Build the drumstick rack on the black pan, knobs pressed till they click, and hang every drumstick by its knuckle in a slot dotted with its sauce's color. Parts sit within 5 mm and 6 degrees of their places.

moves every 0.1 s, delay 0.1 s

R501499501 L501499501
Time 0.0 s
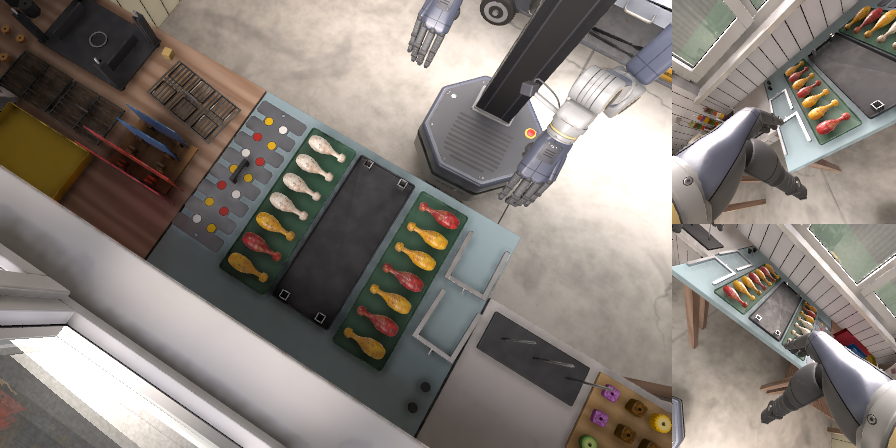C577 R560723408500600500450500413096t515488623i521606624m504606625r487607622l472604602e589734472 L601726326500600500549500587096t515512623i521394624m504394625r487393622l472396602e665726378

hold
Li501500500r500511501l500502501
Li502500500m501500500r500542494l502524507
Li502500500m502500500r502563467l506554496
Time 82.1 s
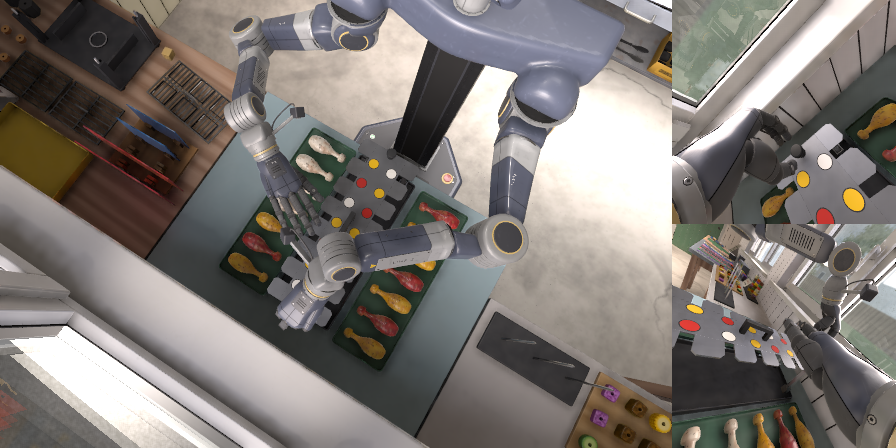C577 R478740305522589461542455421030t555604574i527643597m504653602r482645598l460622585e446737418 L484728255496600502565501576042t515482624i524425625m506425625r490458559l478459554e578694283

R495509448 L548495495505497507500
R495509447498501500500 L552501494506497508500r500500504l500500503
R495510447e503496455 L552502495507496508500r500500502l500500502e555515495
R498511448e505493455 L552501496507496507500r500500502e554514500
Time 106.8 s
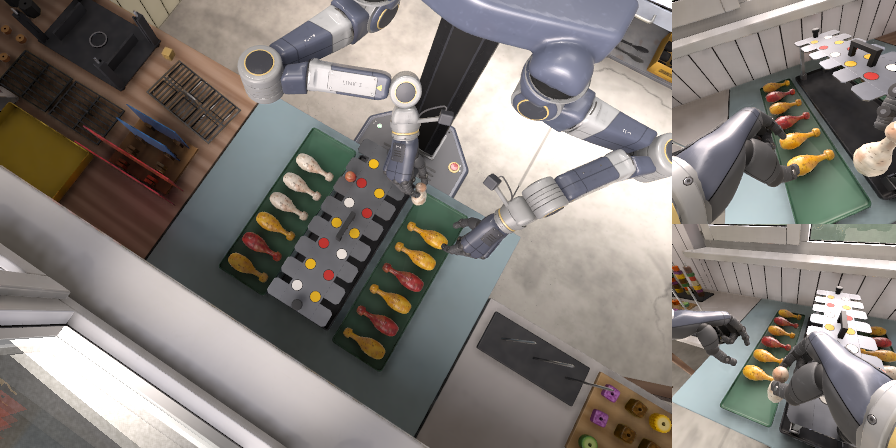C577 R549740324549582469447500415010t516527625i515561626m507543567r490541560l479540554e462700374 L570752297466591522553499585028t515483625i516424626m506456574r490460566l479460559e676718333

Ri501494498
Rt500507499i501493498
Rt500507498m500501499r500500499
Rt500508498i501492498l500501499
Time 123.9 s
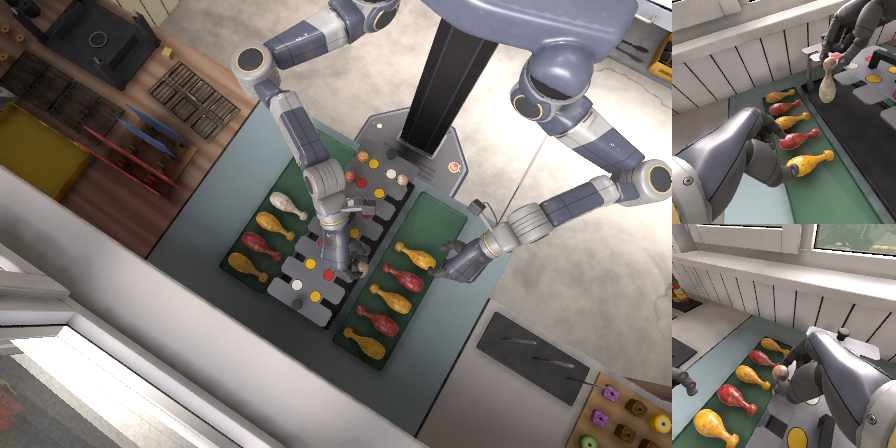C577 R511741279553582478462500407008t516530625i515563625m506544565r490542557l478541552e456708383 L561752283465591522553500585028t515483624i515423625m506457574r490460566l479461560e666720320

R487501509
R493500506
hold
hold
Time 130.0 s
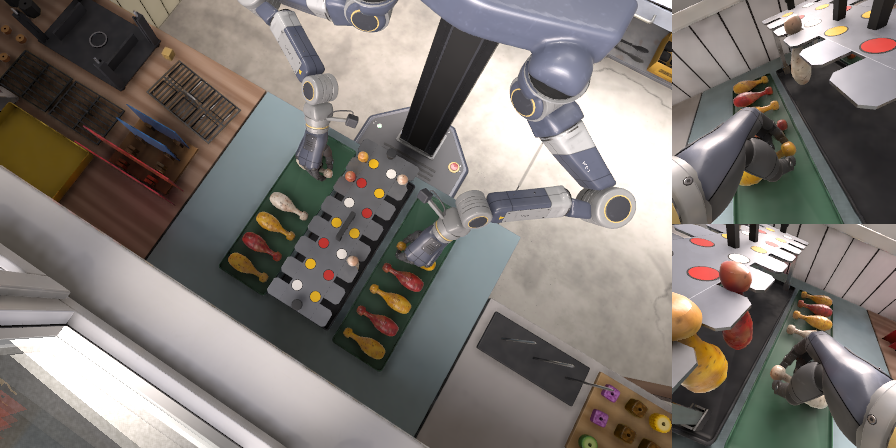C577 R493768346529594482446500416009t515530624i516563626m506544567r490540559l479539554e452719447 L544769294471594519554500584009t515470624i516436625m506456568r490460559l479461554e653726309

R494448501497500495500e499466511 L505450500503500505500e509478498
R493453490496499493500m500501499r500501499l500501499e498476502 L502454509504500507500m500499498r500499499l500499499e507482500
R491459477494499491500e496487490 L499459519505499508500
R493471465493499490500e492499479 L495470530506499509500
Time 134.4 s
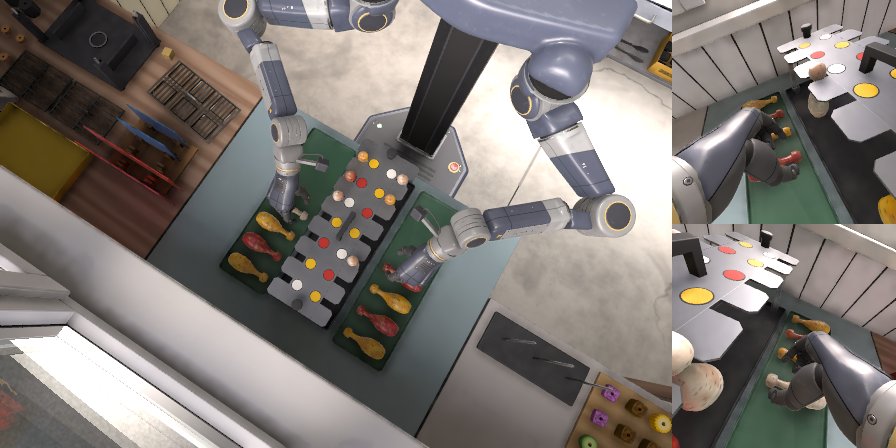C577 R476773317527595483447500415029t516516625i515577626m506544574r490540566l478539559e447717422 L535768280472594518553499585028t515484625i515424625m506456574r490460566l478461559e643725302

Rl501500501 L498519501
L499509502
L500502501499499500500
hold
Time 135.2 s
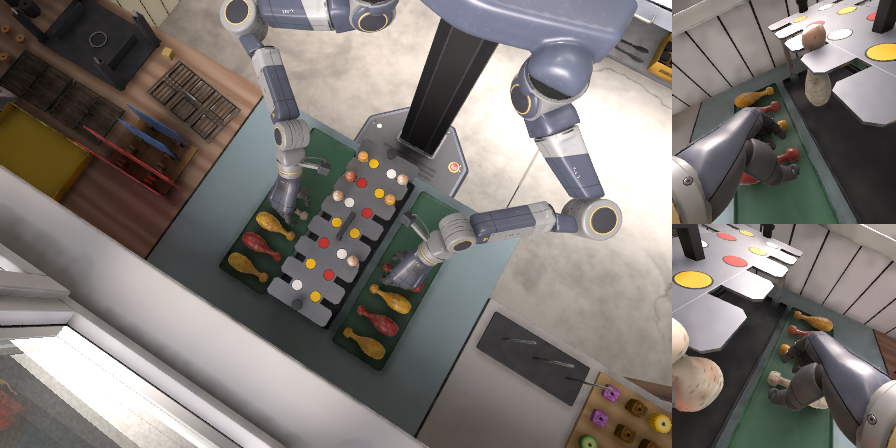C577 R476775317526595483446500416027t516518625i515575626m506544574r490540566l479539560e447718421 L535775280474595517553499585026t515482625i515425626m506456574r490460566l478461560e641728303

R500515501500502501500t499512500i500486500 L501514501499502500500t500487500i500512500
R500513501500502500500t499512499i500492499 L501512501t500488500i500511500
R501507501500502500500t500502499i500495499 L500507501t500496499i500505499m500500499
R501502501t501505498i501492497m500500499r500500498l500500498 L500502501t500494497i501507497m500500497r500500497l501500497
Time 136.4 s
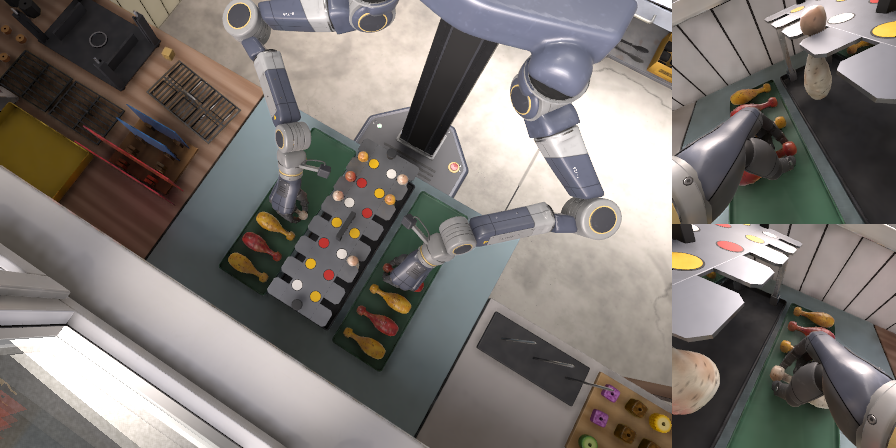C577 R475772318528594481444500417010t515528624i515562626m507544567r490540560l479539554e447717423 L535772279472594518554500584008t515470625i515437626m507456567r490460559l479460554e643727303

R496449504497499496500e496474510 L506450498503500504500m500500497r500499499l500499498e508478497
R494449501497499495500e498476507 L505449501504499505500e508480498
R489455489497499495500m500500499r500501499l500501499 L502453511504499507500r500499499l500499499e507485500
R485464476497499495500 L500461524505499508500e506491502
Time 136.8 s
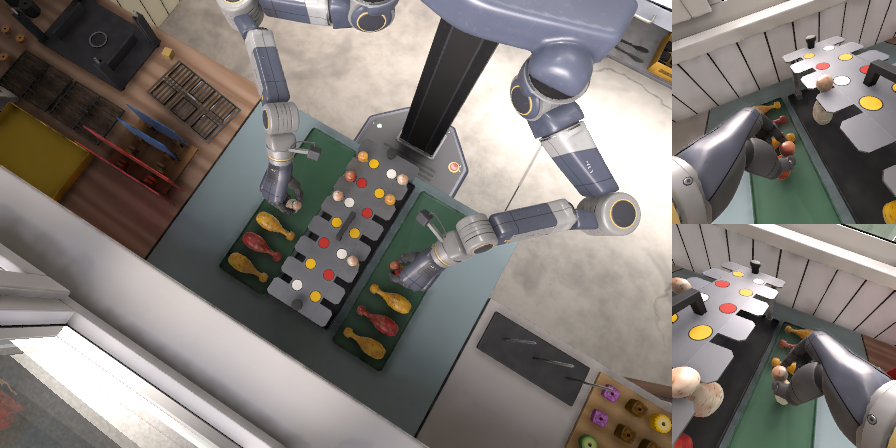C577 R472750316534591477445500416009t515528624i515561626m507544565r490541558l479540553e445707426 L537750281464590523553500584008t515470625i515437626m507456564r490459558l478459552e647718303

R481476465497499495500 L498473534506500508500
R478486457496500495500 L496483539506500509500
R478491454496500495500e504508461 L495490533505499507500
R479492455497499495500e506504460 L497493523503499505500
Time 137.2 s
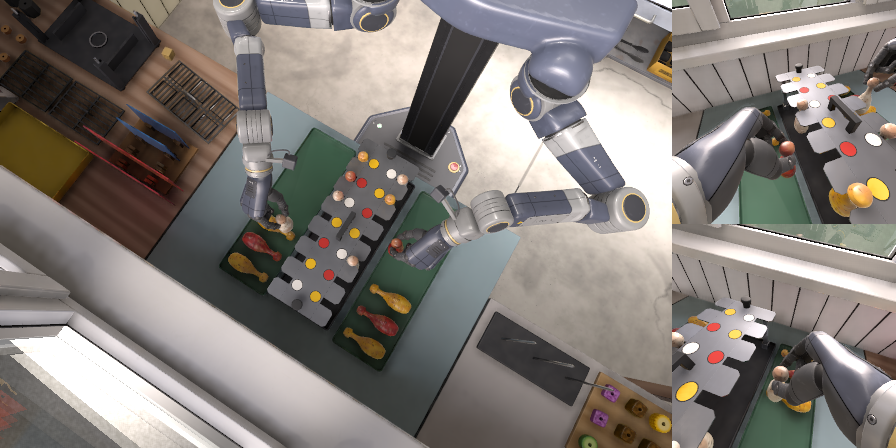C577 R464743300541587474446500416009t515528624i515561626m507544565r490542558l478541552e446708412 L535742295454584529553500585008t515470625i515437626m507456564r490458558l478459552e649720305

R485494456497499495500e509506458 L499497512
R492495457496500496500e511505459
R500497467497501497500 L501499501
R505499479498501498500
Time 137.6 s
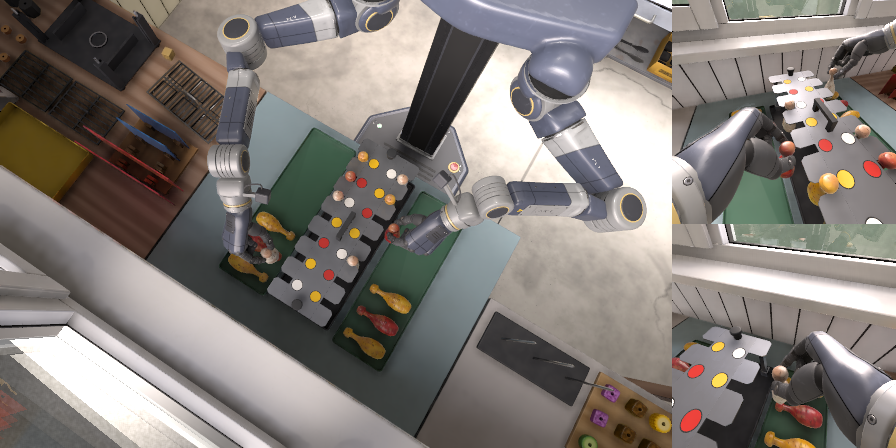C577 R458740281548583471447501415009t515528624i515561626m507544565r490542558l478541552e450710396 L534740299451582530552500585008t515470625i515437626m507456564r490458558l478459552e650721305

R505500491
hold
hold
R500499501
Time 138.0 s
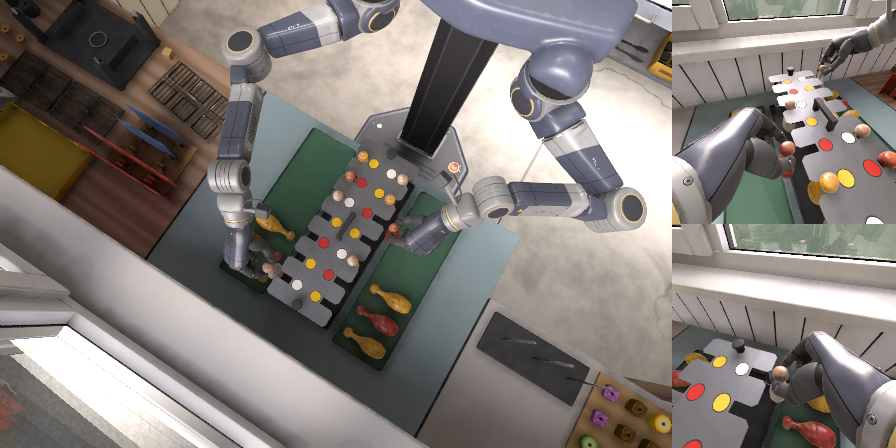C577 R460740277549582470447500415009t515528624i515561626m507544565r490542558l478541552e451710393 L534740299451582530552500585008t515470625i515437626m507456564r490458558l478459552e650721305

hold
hold
hold
hold
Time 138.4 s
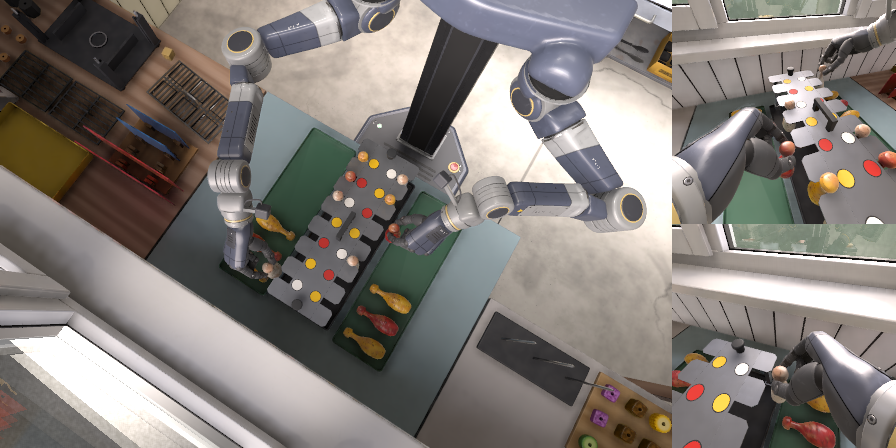C577 R460740277549582470447500415009t515528624i515561626m507544565r490542558l478541552e451710393 L534740299451582530552500585008t515470625i515437626m507456564r490458558l478459552e650721305

L500499502
R501499502
hold
hold
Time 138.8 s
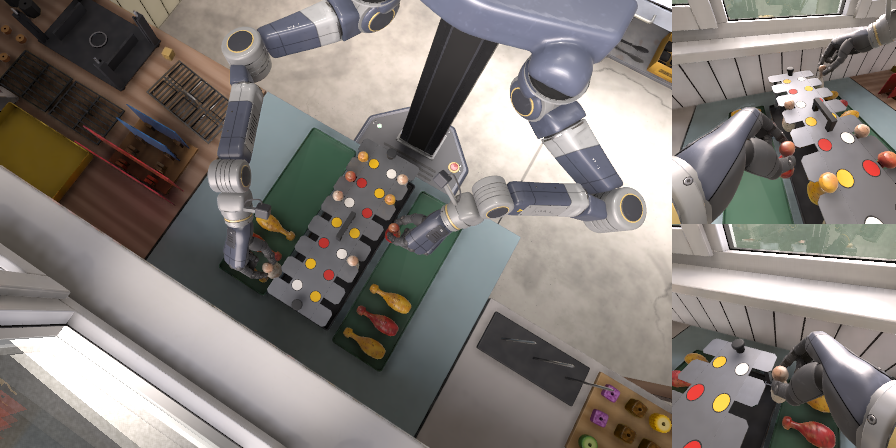C577 R460740277549582470447500415009t515528624i515561626m507544565r490542558l478541552e451710393 L534740299451582530552500585008t515470625i515437626m507456564r490458558l478459552e649721305

hold
R506500498 L495500505
R512500494499499500500 L490500509500501500500
R516501491 L487501511
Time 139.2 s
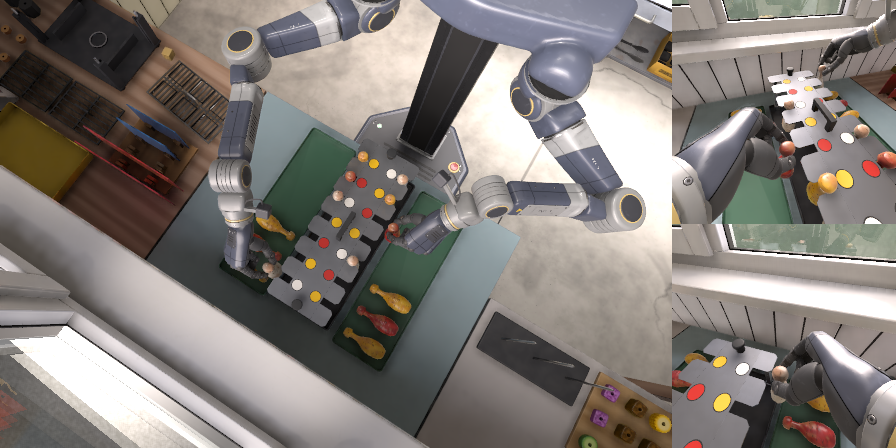C577 R462740276549582470447500415009t515528624i515561626m507544565r490542558l478541552e452710392 L533740300451582530553500585008t515470625i515437626m507456564r490458558l478459552e647721303

R517501491 L485502511
R516502492 L486501511e484498491
R513501494 L489501509e487498493
R508500497 L494500506e492499496
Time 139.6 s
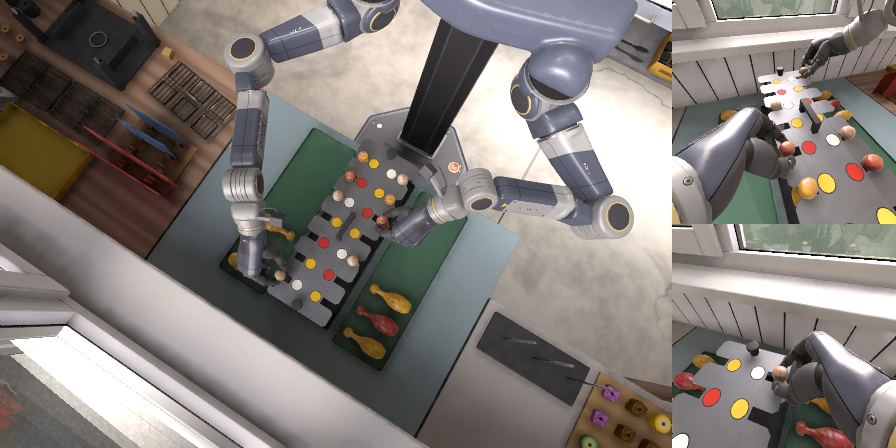C577 R468741272549582470448500415009t515528624i515561626m507544565r490542558l478541552e453710388 L526741305452582531553500585008t515470625i515437626m507456564r490458558l478459552e640721300

hold
R500499501500500501500
hold
Rt500505499i501495498 Lt501494498i501507498
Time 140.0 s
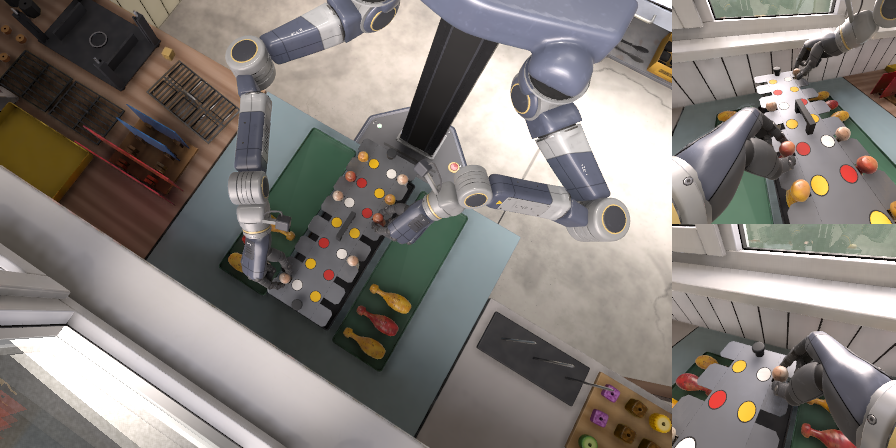C577 R470742271548582470448499415009t515528624i515561626m507544565r490542558l478541552e454710388 L525742305452582531553500585008t515470625i515437626m507456564r490458558l478459552e640720300

Rt500502500i500498500 L500500501t500498500i500502500
Rt500499500i500501500 Lt500501500i500499500
Rt500498500i499502500 Lt500502500i500498500
R500498502t501497500i500503500 L501498501t500503500i500497500
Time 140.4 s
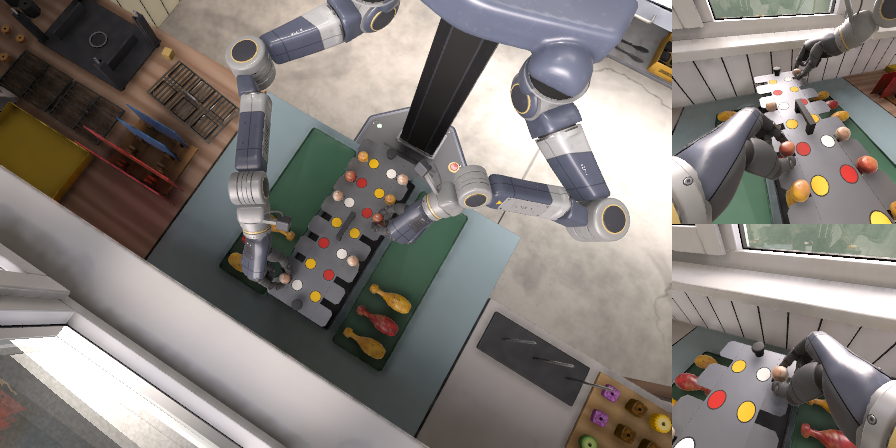C577 R470742271548582470448499415011t515527625i515563626m507544565r490542558l478541552e454710388 L525742305452582531553500585010t515471625i515435626m507456564r490458558l478459552e640721300

R499489503t501496500i500504500 L503491500t500504500i500496500
R495481506t500489500i500513500m500499503r500500502l500499503 L505484497t500511499i500489499m500501504r500500502l500501502
R487482519502500502500t500491500m500498504l500499504e493487513 L510483486499500498500m500500504l501503503
R481489532503500505500t500495500i500509499m499499507r500499506l500499503e489489523 L515486473498500496500t500508500m500500506r500501506l501502504
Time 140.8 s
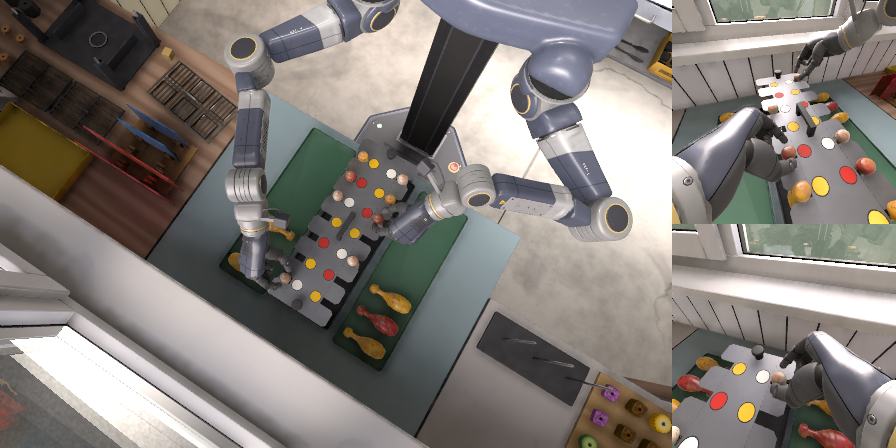C577 R468736273548582470448499415023t515519625i515572626m507543566r490541559l478540554e452706391 L527737304452582531553500585021t515478624i515427625m507457566r490458559l478459553e641717299

R480502540504500507500i500503499m499500506e488495530 L517495465497500495500t500503500i500498500m500500506l501502503
R485516542505500507500m500501505r500499505l500500502e489500534 L516506461496500494500r500501505l500500502
R495530538505500507500r500500502e492505529 L510518460496500494500m499500503r500500502l500500502
R506537531505500507500r500500502e495508524 L501526462496499494500r500500502
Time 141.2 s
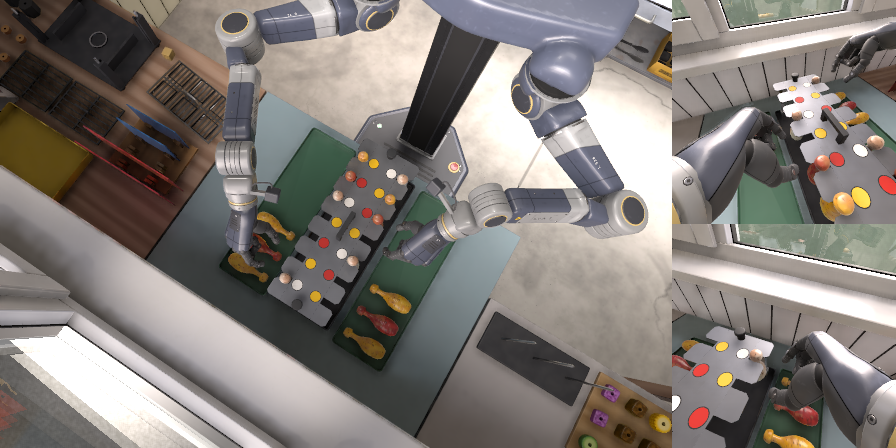C577 R460740290539589475447499415028t516517625i515577625m506543573r490540565l478540557e447706405 L534737287459587526553499585028t515483624i515423625m507457573r490460565l479461557e645715301

R513542526504500506500l500500502e497508518 L493533468496499494500l500500502
R515545523504500506500l501499502 L488537474496500494500
R513545518504500505500t499500500 L486538476496500495500e480509493
R511543512503500504500 L486539478496500496500e479509494
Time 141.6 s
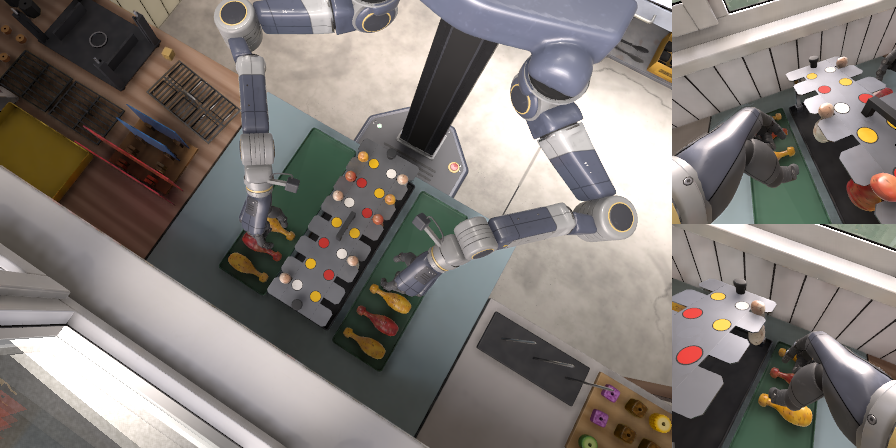C577 R465760301530593481447500415029t516517625i515577625m507543574r490540566l479539559e446710411 L531753273467592522553499585028t515483624i515423625m506457574r490460566l478461559e638718298

R508534506502500503500 L489539484497499496500e481512496
R505523502501500502500 L492538491497499496500e484514498
R502511500 L495530496497500497500e488511499
L497520500
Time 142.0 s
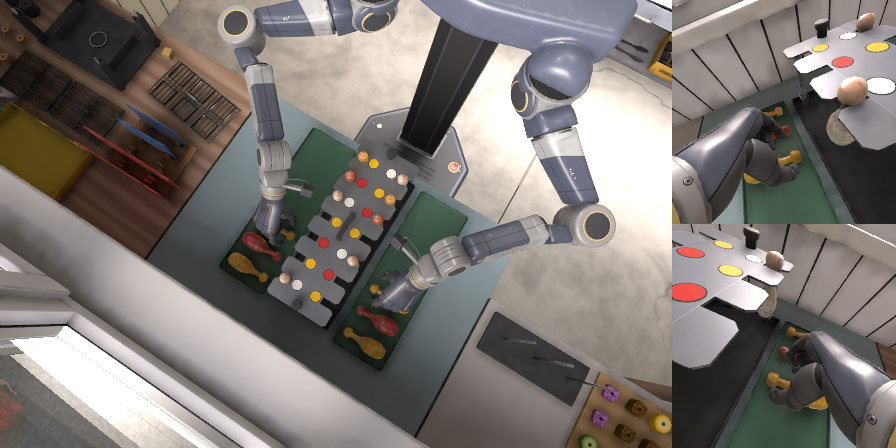C577 R467773303527595483447500415029t515517625i515577625m507543574r490540566l479539559e447715411 L526770266473595518553499585028t515483624i515423625m506457574r490460566l478461559e631723297

R500499501 L499509502
hold
hold
hold
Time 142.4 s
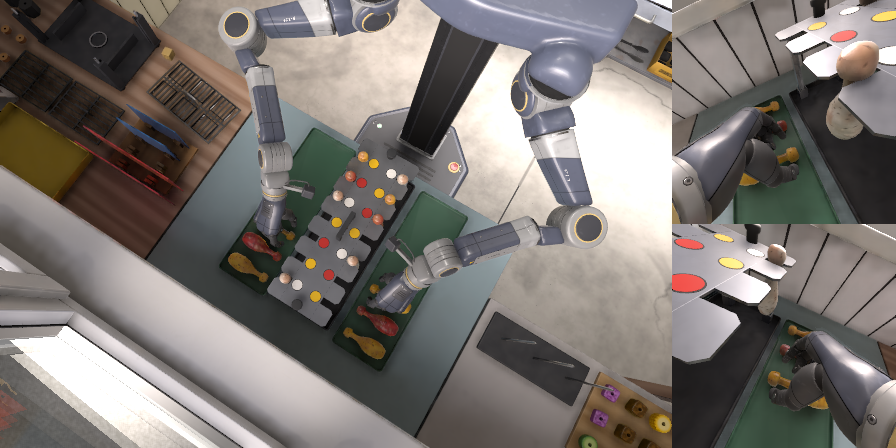C577 R467774303527595483447500415029t515517625i515577625m507543574r490540566l479539559e447715411 L526774266474595517553500585028t515483624i515423625m506457574r490460566l478461559e631725297

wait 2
R501506501500501501500t500505500i500496500 L501506501t500496500i500504500
R502513501501502501500t500512500i500489500 L501512501500501500500t500488500i500512500
R502515500t500512500i500489500 L501514501
R502513500500501500500t500512500i500489500 L501512501499501500500t500489500i500512500
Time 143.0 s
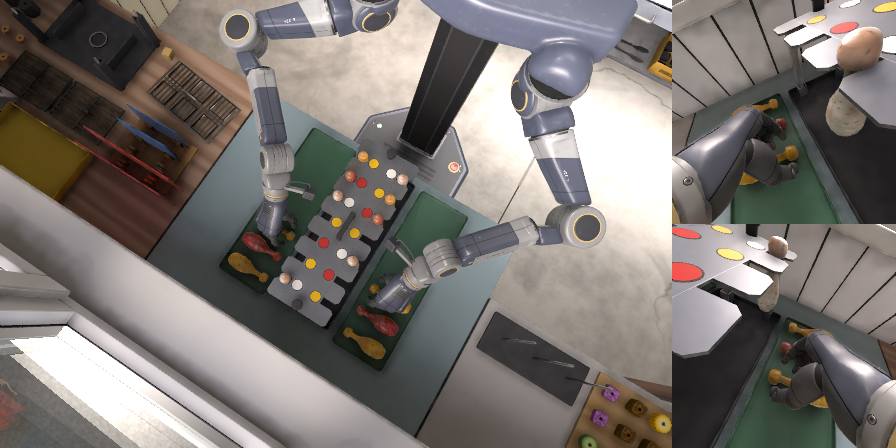C577 R467777303526595484446500416018t515524625i515570625m507543574r490540566l479539559e448718410 L526777266474595517553500585018t515476624i515430625m506457574r490460566l478461559e631727298

R502507501t500503499i500496500 L501507501t500491500i500505500
Rt501504499i501495499m500500499r500500498l500500499 Lt501500500
Rt501506498i501494498m500500497r500500497l500500497 Lt501498499i501505499r500500499
Rt501507498i501493498 L500501501t500495498i501508498m500500497r500500497l501499498
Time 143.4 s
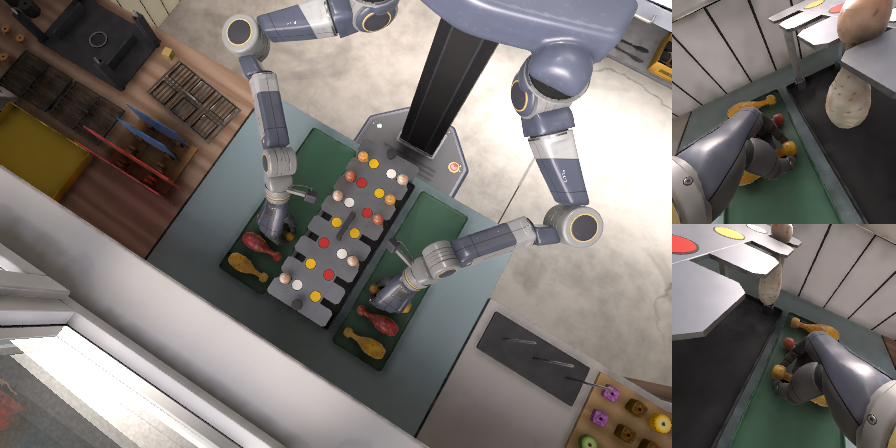C577 R468780303526595483445500417010t515529624i515565625m507543573r490540565l479539559e448719410 L526780266474595516554501584010t515471625i515435626m506457574r490460566l478461559e631728299

Rm500500497r500500497l501500497
R500498501m500500497r500500497 L500498501t500492498i501508498m501500497r500500497l501499497
R499490501499501500500m500500497l501501498 L501490501501500500500m500500497r500500497
R498479502499500499500m500500497r500500497l500501498e497489503 L503478500501500502500m500500497l500500498e503488497
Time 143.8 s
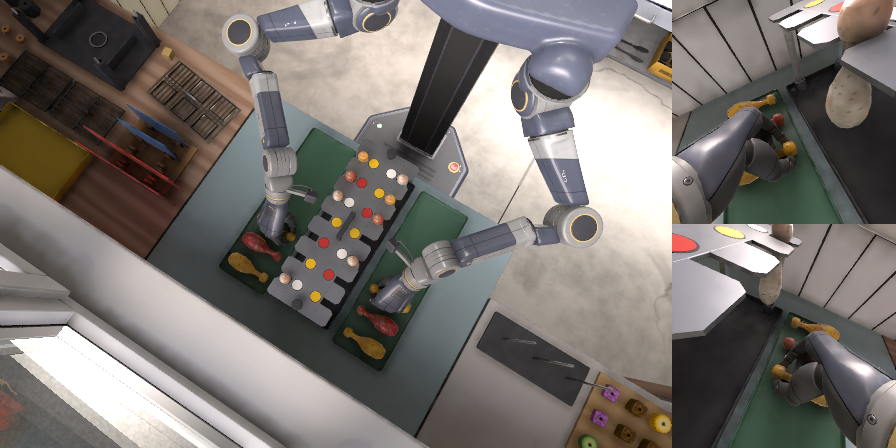C577 R468780303526595483445500417009t515530624i515564625m507544569r491540562l479539555e448719410 L526780266474595517554500584009t515471624i515437626m506457571r490460563l479460556e631728298

R497466503498499497500e496482506 L505464498502500503500m500500497r500500497l500500498e507482496
R496456504497500496500m500500497r499501498l500501498e495479509 L505452498503500504500e507481497
R496451505497500496500e496479509 L506447499503500505500m500500497r500499497l500499498e506480497
R498450505497499495500e497481509 L506448501503500505500e507481498
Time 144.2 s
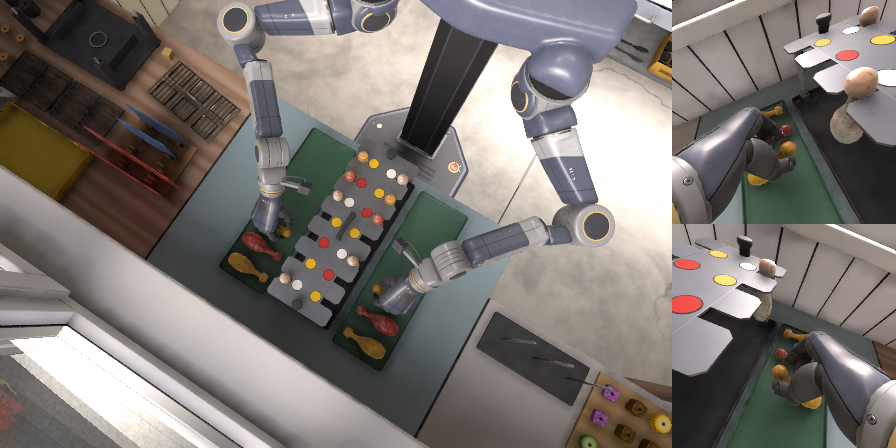C577 R466761304530593479445500417009t515530624i515564625m507544566r490541559l479541553e446710414 L528760265468593520554500584009t515471624i516437626m506456567r491459559l479460554e635719297

R508453509496499493500m500501499r500501499e498486512 L507453513504500507500e512488502
R519459513495499492500e499492515 L506460527506499509500m500499499r499499499l500499499e517496506
R529471517494499491500e500500517 L503472538506499510500e515502507
R534482519494499491500 L499483542506500509500
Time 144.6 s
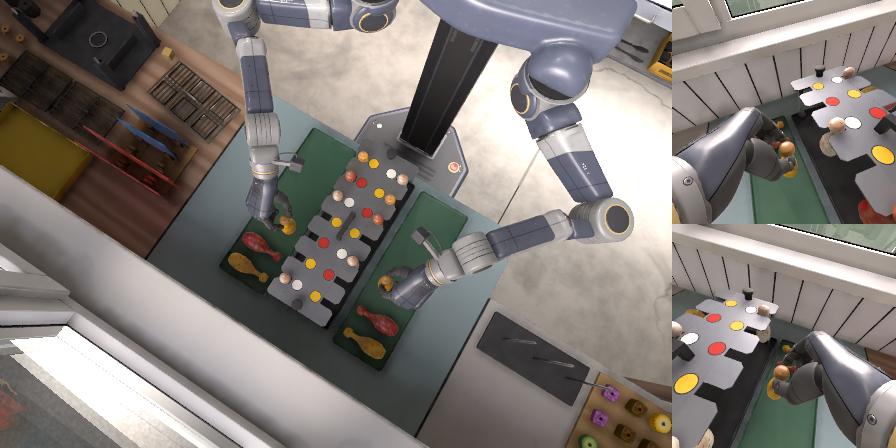C577 R471744308540588474446500416009t515530624i515564625m507545565r490542558l479541552e445706422 L529743273458587526553500585009t514470624i516437626m506456565r490458558l478459552e642716299

R529489516496499493500 L495492535505500506500
R520493510497499495500 L492498523503500503500
R510497505 L494501512501500501500
hold
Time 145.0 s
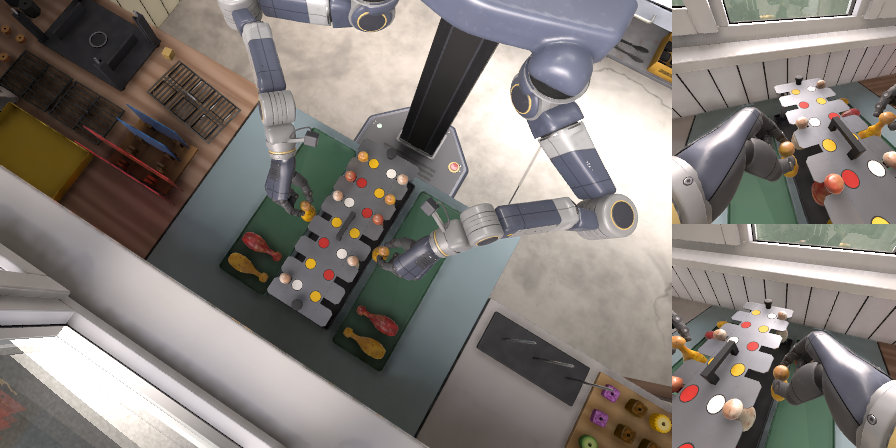C577 R483740314548582469447500415009t515530624i515564625m507545565r490542558l479541552e446709426 L527740287452582530553499585009t514470624i516437626m506456565r490458558l478458552e642719300

R501499501500499499500
hold
R501499501500500500500
hold
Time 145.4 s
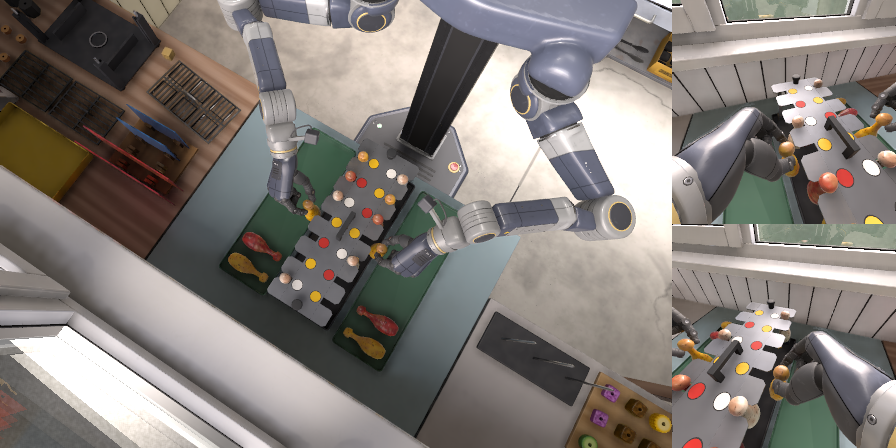C577 R483740314549582470447500415009t515530624i515564625m507545565r490542558l479541552e446709426 L527740287452582530553499585009t514470624i516437626m506456565r490458558l478458552e642719300

hold
Lt502493499
hold
R501500500
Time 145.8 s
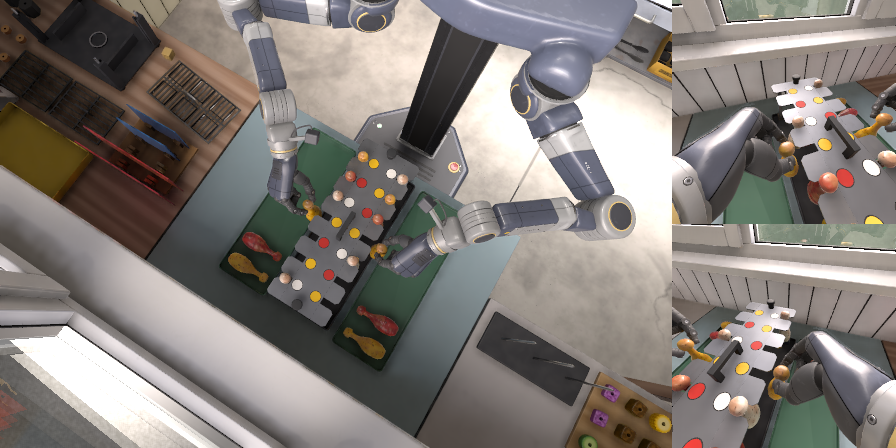C577 R483740314549582470447500415009t515530624i515564625m507545565r490542558l479541552e446709426 L527740287452582531553499585009t515471624i516437626m506456565r490458558l478458552e642719300

hold
hold
hold
R506500498 L496499505500500501500
